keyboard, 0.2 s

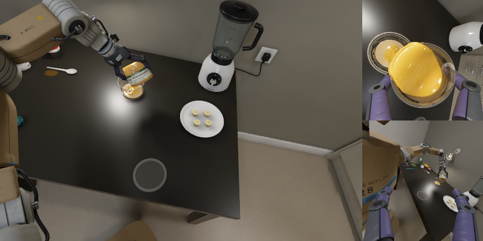R 151 315 -122, -72 19 66, 59 -33 74, 126, tips 0 -74 146, 0 74 147. L -117 482 544, 51 82 25, 83 -55 9, 88, tips 0 53 146, 0 -51 147. Camera 636, 10 82 56, 99 -12 0

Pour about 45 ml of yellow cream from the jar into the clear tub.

R> a1 L> a9 f2 s6 i6 e11 j7 x15
